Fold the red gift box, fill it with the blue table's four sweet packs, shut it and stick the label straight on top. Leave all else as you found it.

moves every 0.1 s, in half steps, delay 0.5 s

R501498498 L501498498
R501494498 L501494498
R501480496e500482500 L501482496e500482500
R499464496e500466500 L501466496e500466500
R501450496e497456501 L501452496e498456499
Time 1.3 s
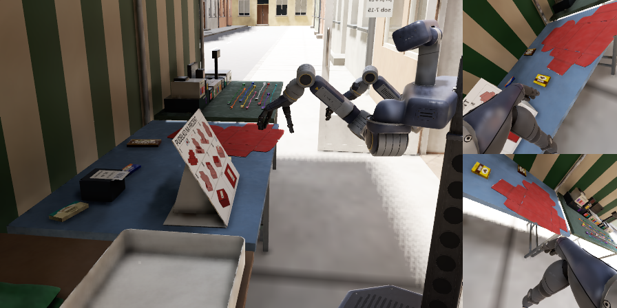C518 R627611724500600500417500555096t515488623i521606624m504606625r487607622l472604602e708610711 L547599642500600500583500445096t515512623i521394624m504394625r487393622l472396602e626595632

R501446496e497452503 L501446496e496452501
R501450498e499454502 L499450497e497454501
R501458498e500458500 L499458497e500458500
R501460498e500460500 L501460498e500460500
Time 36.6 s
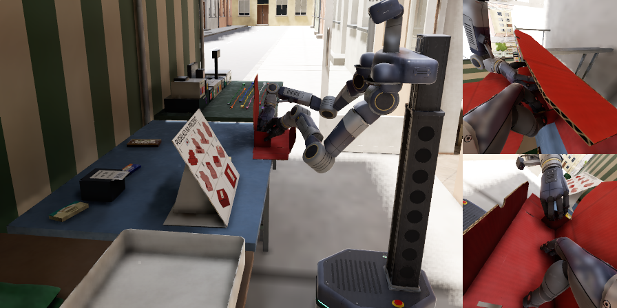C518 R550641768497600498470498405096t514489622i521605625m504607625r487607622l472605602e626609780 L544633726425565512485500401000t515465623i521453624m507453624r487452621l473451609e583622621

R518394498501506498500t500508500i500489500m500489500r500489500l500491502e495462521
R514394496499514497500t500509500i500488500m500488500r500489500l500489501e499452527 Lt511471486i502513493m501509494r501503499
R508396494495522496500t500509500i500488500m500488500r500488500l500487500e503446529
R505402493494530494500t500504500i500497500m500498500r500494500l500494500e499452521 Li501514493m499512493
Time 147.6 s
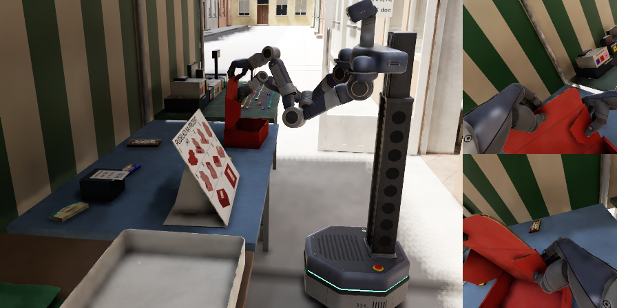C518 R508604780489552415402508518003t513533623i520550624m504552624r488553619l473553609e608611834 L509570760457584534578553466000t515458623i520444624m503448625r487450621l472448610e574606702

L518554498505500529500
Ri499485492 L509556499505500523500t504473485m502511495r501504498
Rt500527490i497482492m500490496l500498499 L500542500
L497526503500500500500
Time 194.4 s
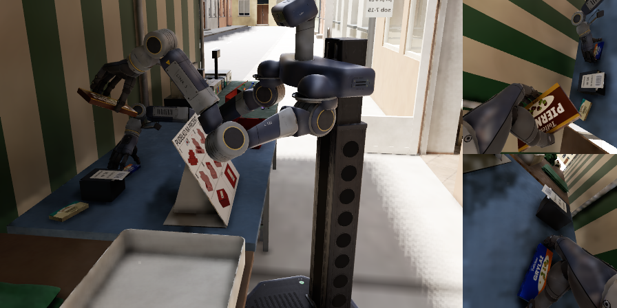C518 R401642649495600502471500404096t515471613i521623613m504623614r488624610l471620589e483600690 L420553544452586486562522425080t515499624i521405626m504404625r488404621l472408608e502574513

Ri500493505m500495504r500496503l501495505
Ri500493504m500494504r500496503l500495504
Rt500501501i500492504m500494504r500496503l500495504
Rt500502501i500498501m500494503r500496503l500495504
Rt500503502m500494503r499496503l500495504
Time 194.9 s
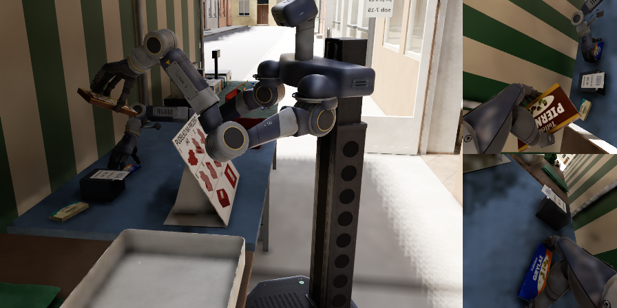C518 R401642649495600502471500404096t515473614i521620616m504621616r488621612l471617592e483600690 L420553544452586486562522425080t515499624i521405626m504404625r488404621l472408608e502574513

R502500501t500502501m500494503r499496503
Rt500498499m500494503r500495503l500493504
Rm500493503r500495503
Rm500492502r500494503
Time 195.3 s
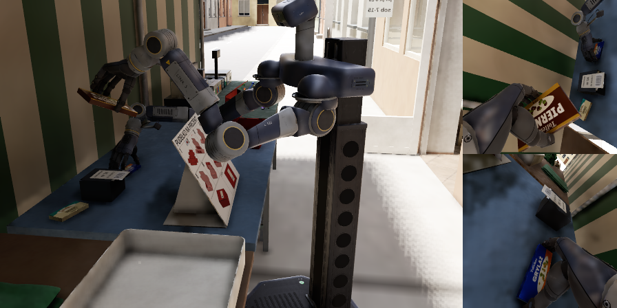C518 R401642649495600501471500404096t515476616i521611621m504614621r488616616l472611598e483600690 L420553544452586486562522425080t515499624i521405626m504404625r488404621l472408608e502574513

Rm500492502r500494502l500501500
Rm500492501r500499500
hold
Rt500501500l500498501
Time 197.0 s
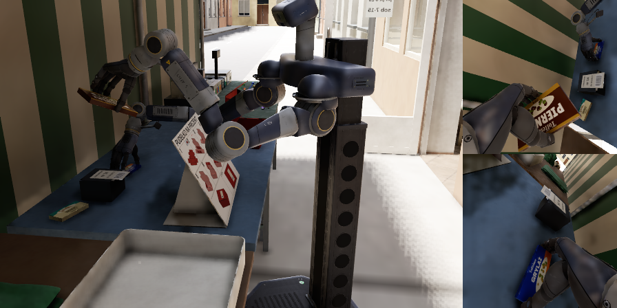C518 R401642649495600501471500404096t516480619i521610622m504609623r487609620l472603603e482600690 L420553544452586486562522424080t515499624i521405626m504404625r488404621l472408608e502574513

R504450501
R504434499
R503420499e485460507
R503420499e485456507
R503426499
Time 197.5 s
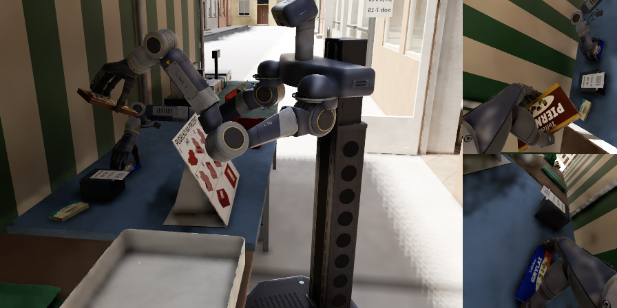C518 R401640649495600501471500404096t516480618i521610622m504609624r487609620l472603603e482599690 L420553544452586486562522425080t515499624i521405626m504404625r488404621l472408608e502574513

R503444499 Lt500488501i500505501m499504501
R503474499
hold
hold
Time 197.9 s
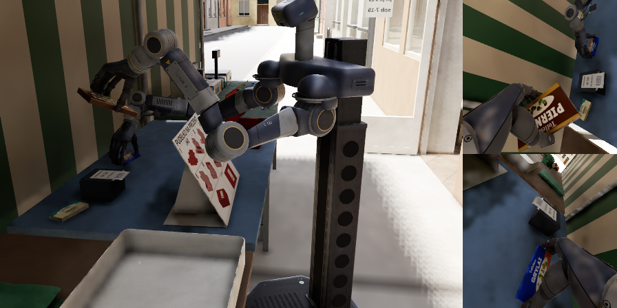C518 R401623649495600502471500404096t515479618i521610622m504609624r487609620l472603603e480592692 L420553544452586486562522425080t515499624i521405626m504404625r488404621l472408608e502574513

hold
hold
R508478484498500506500t499504501m501494501r501497501
R511456468499500510500
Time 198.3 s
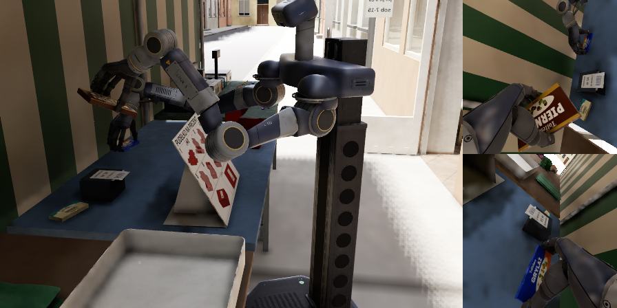C518 R401616649495600502471500404096t515479618i521610622m504609624r487609620l472603603e479588692 L420553544452586486562522425080t516499625i521404626m503404625r488404621l472408608e502574513

R516438455498500512500
R519428447497500514500
R520424443497500516500e492482497
R519424441496500518500e491476497
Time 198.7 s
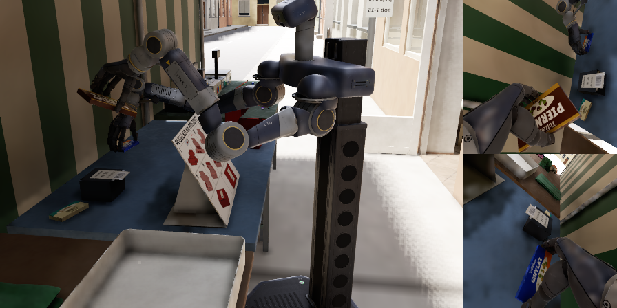C518 R401615648494600501471499404096t515479618i521609622m504609624r487609620l472603603e479589692 L420553544452586486562522424080t516499625i521404626m503404626r488404621l472408608e502574513

R519424441494500517500
R519422441495500515500m500495501r500496501
R521424442497500516500
R521424442496498518500
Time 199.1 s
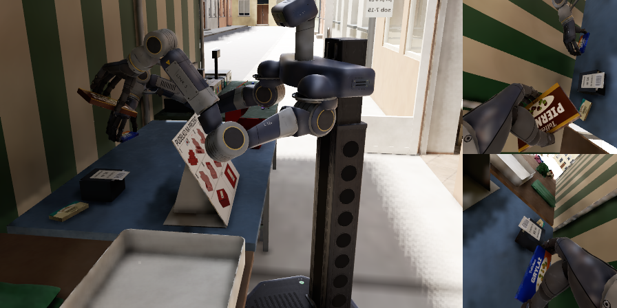C518 R404600637483599499471494404096t515479618i521609622m504608624r488608620l472603603e478586693 L420553544452586486562522425080t516499625i521404626m503404626r488404621l472408608e502574513

R519424441496498518500
R519424441497500516500e483458477
R520424443497500516500
R519428447495500515500
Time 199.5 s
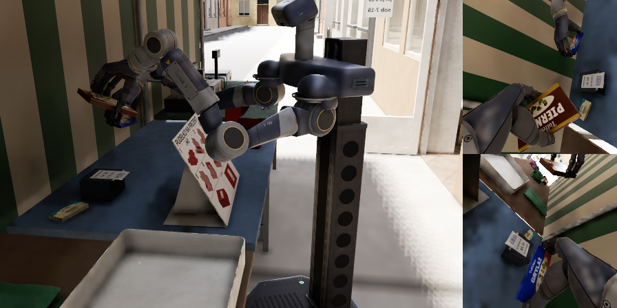C518 R407583624471596496472488405096t516479618i521609622m504608624r487608620l472603603e476581690 L420553544452586486562522425080t516499625i521404626m503404626r488404621l472408608e502574513

R516440455495500513500 Lt498488500m501504500r499503501
R513452462498500512500
R510462472499500508500
R507470479498500506500 Lr500501500
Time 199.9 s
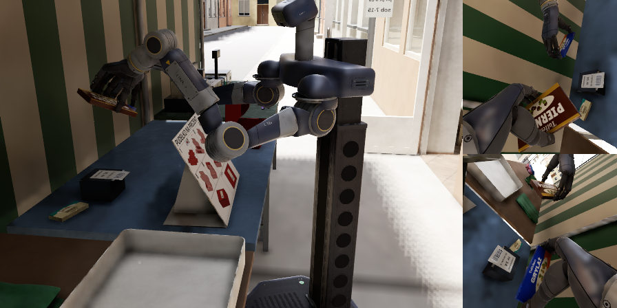C518 R410567611459591494475482405096t516479618i521609622m504608624r487608620l472603603e472573686 L420553544452586486562522425080t516499625i521404626m503404626r488404621l472408608e502574513

R506484489
hold
hold
hold
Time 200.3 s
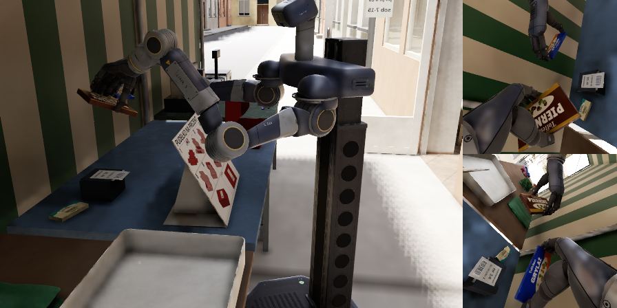C518 R413556602452587492476478405096t516479618i521609622m504608624r487608620l472603603e470567681 L420553544452586486562522425080t515499624i521404626m504404625r487404622l472408608e502574513

R502498501
hold
B496499499
B488499497
Lt500488501r501502500 B478498495
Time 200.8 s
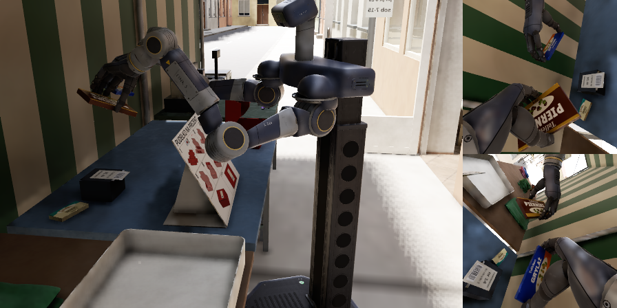C518 R413554600451587491476477406096t516479618i521609622m504608624r487608620l472603603e470566680 L420553544452586486562522425080t515499624i521404626m504404625r487403622l472408608e502574513

Ri500497501m500494502r500497501 B470497493
B462496492
B455495490
B449494488
B444494487
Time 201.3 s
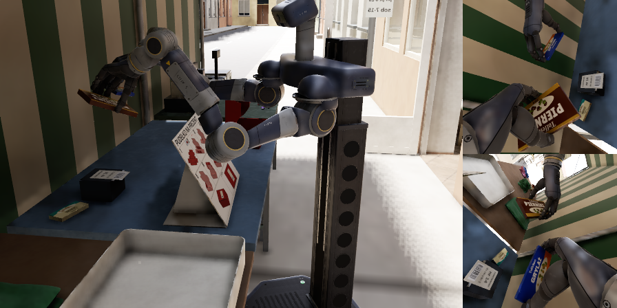C518 R415554602451587492476477406096t516479618i521609622m504608624r487608620l472603603e475566682 L422553546452587486561522424080t515499624i521404626m504404625r487403622l472408608e506574515

B439494486
B435494485
B433493484
B432493484
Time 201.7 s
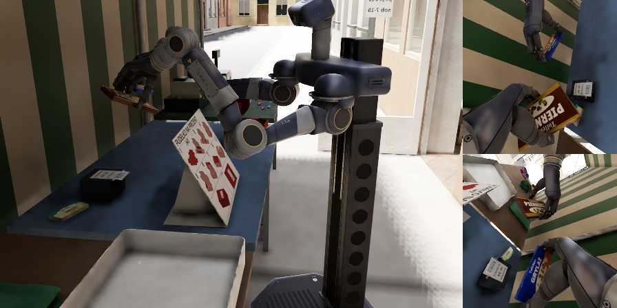C518 R433554612451587493473477406096t516479618i521609622m504608625r487608620l472603603e495566691 L438553556451586488559522423080t515499625i521404626m504404625r488404622l472408608e521574523

Lt501488500 B432493485
B433493485
B435493485
B438494485
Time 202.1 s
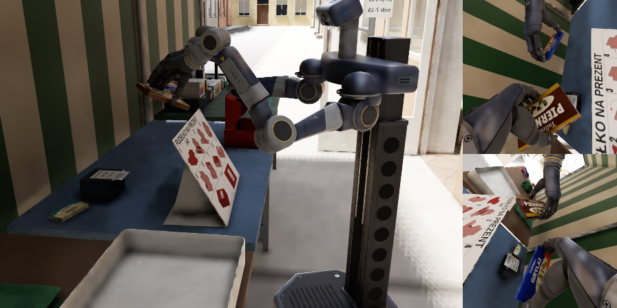C518 R459554627450587495469477408096t516479618i521609622m504608625r487608620l472603603e526566704 L462553571451586490556522420080t515499625i521404626m504404625r488404622l472408608e544574535

B442495487
B447495488
B454495489
B461496491
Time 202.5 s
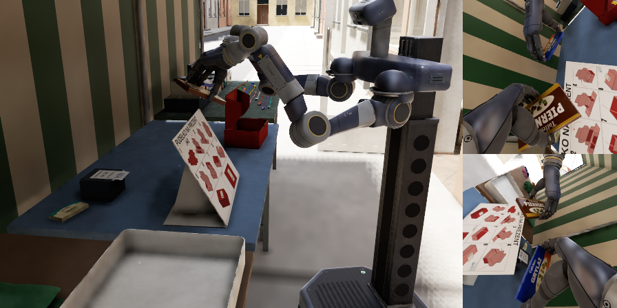C518 R489554642450587498465477409096t516479618i521609622m504608625r487608620l472603603e559566715 L489553586450586492552522417080t516499624i521404626m504404625r488404622l472408608e569574546

B469496493
B477497495
B485498496
hold
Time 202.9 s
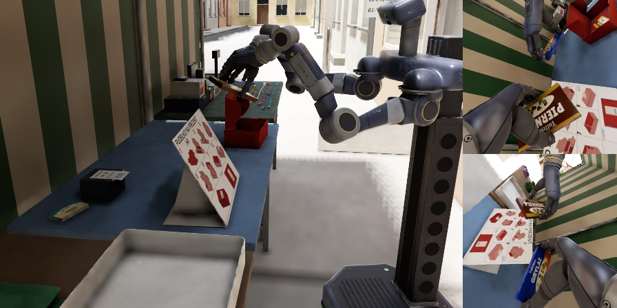C518 R514553653450587500461477411096t516479618i521609622m504608625r487608620l472603603e586566723 L512552597450586494548522415080t516499624i521404626m504404625r488404622l472408608e589574553

Lt498488501 B502495497
B510485492
B517473485
B523463479
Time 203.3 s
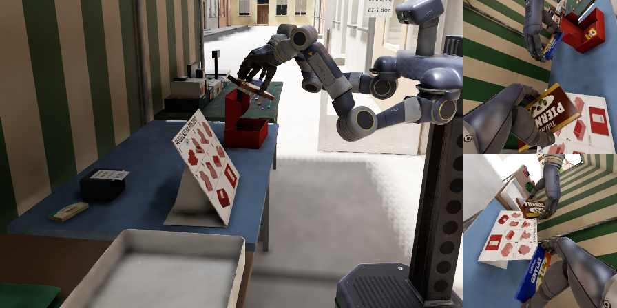C518 R527554659450587500459477412096t516479618i521609622m504608625r487608620l472603603e598566726 L524553602450586495547522414080t516499624i521404626m504404625r488404622l472408608e599574557

B527455474
B530449471
B531447470
B531449471
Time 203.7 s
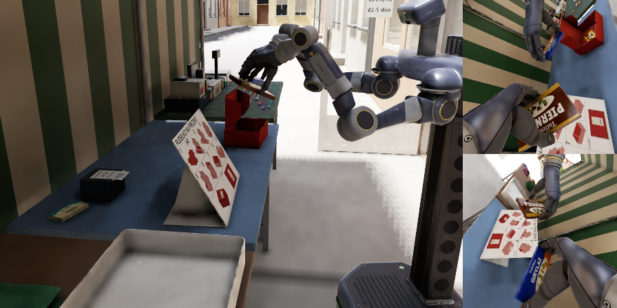C518 R525553664450587502458478412096t516479618i521609622m504608625r487608620l472603603e596566734 L521553607450586497545523414080t515499625i521404626m504404625r488404622l472408608e593574565

B529453473
B525459477
Lt500487500 B519467482
B513478487
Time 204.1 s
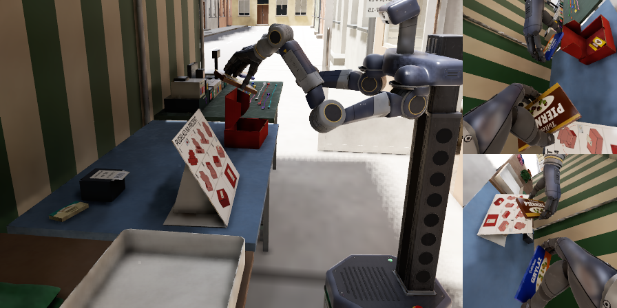C518 R515554700451587506450477416096t516479618i521609622m504608625r487608620l472603603e591566763 L506553643450586500538522410080t515499625i521404626m504404625r488404622l472408608e573574594

B507490493
hold
hold
hold
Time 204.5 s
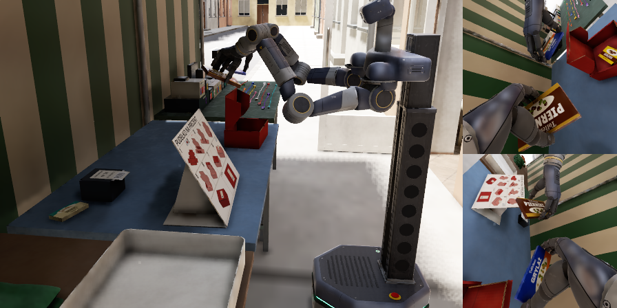C518 R507554733451587509444477420096t516479618i521609622m504608625r487608620l472603603e589566788 L494553678450587504531522407080t515499625i521404626m504404625r488404622l472408608e559574620

hold
hold
hold
hold
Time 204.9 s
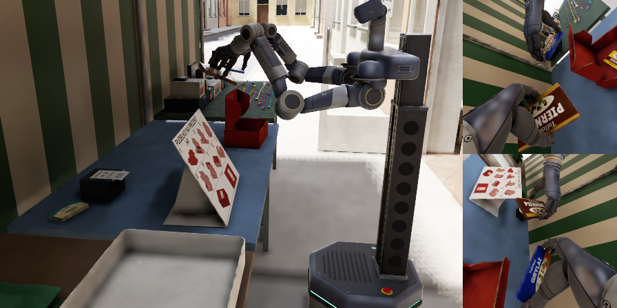C518 R507554739451587510443477421096t516479618i521609622m504608625r487608620l472603603e589566791 L492553684450586505529522407080t515499624i521404626m504404625r488404622l472408608e557574624

hold
L528506512501492498500
L551518529504484495500
L573526540505478491500
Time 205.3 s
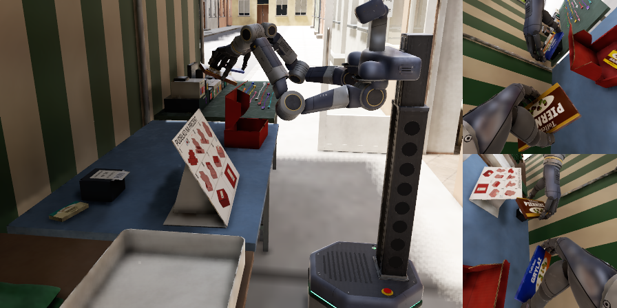C518 R507554739451587510443477421096t516479618i521609622m504608625r487608620l472603603e589566791 L492553684450586505529522407080t515499624i521404626m504404625r488404622l472408608e557574625

L583528546506474489500
L589530548504472489500
L588532550504470489500
L586536551507470487500
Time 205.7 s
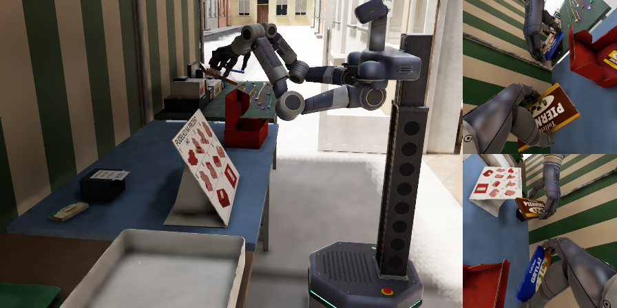C518 R507554739451587510443477421096t516479618i521609622m504608625r487608620l472603603e589566791 L496554686451587504533522408080t515499624i521404626m504404625r488404622l472408608e557576625

L580540556507468487500
L570544561507468487500
L562550564507466487500e500506559
L549554566507466486500
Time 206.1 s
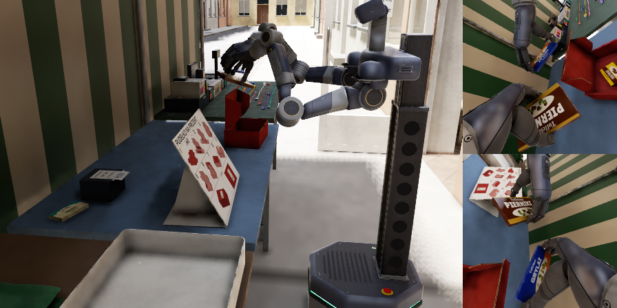C518 R507554739451587510443477421096t516479618i521609622m504608625r487608620l472603603e589566791 L514561696457590498552523418080t515499624i521404626m504404625r488404622l472408608e557581630

R503498499 L536556566507466486500
L522562569507466487500
L509564571507466487500
L496568571507466487500
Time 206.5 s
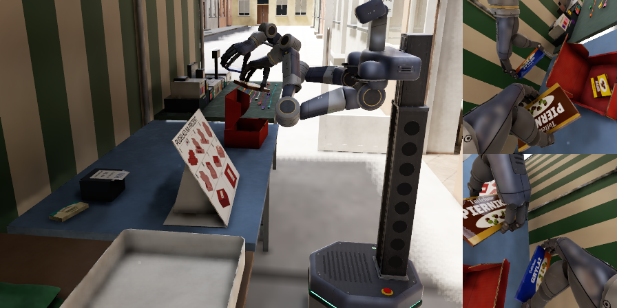C518 R507554739451587510443477421096t516479618i521609622m504608625r487608620l472603603e589566791 L531571709467594493572521434080t515499624i521404626m504404625r488404622l472408608e557583643

L486570571507468487500
L475570570507468487500
L469568570508470490500
L469566565508472490500e526494554
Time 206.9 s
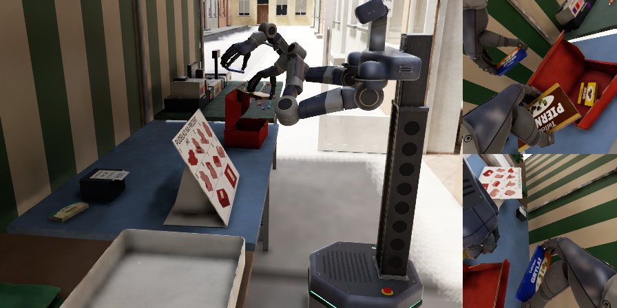C518 R507554739451587510443477421096t516479618i521609622m504608625r487608620l472603603e589566791 L538585724479597490589515457080t515499624i521404626m504404625r488404622l472408608e560586658

L469560559508474490500
L473548548506478494500
L480536538506484496500
L489516519503492497500
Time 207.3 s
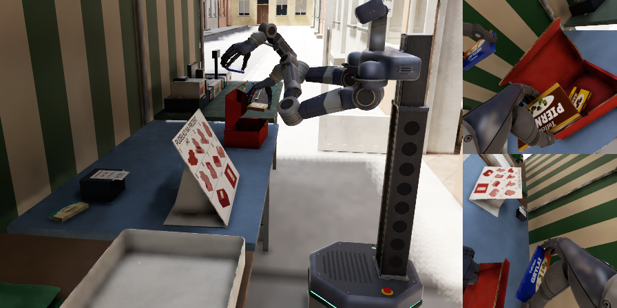C518 R507554739451587510443477421096t516479618i521609622m504608625r487608620l472603603e589566791 L534600740491599491598507481080t515499624i521404626m504404625r488404622l472408608e566589672

L497502503
L501496498502500501500
hold
L501500498
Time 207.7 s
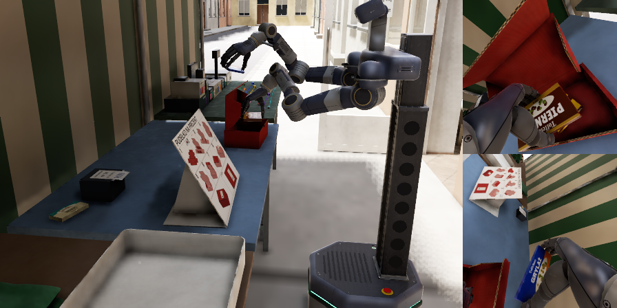C518 R507554739451587510443477421096t516479618i521609622m504608625r487608620l472603603e589566791 L527614754500600494600500501080t515499624i521404626m504404625r488404622l472408608e572586683

L494518498
L486538497500504500500
L491554497t501488501
L497562497
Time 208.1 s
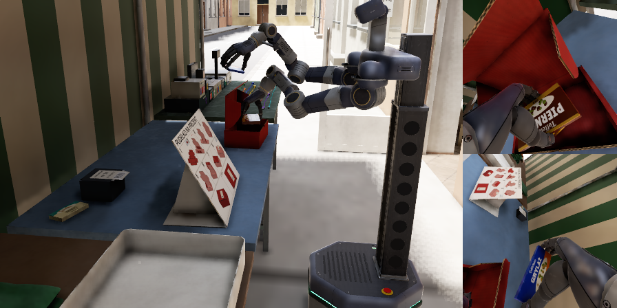C518 R507554739451587510443477421096t516479618i521609622m504608625r487608620l472603603e589566791 L527615754500600495600500502080t515499624i521404626m504404625r488404622l472408608e573585684

L501554498
L503542499
L503532497
Rt498505501i499498500m500495500 L503526497
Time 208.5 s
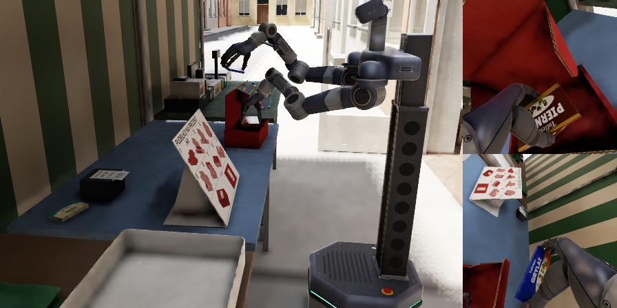C518 R507554739451587510443477421096t516479618i521609622m504608625r487608620l472603603e589566791 L525621755501600494600500500080t515499624i521404626m504404625r488404622l472408608e573589683

L503518499
L503512499
hold
L501500496t499487500i500505500
